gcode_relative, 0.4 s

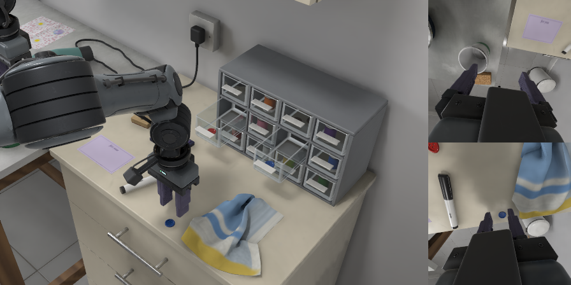R 461 -439 844, 0 0 -100, 0 -100 0, 36. L 390 -40 986, 0 0 -100, 0 -100 0, 94. Camera -20 -929 1608, 59 48 -66, 65 -76 3

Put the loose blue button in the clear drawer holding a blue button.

T1 G91 G1 X-14.5 Y-2.5 Z-6.2
T2 G91 G1 X0.0 Y0.1 Z0.0
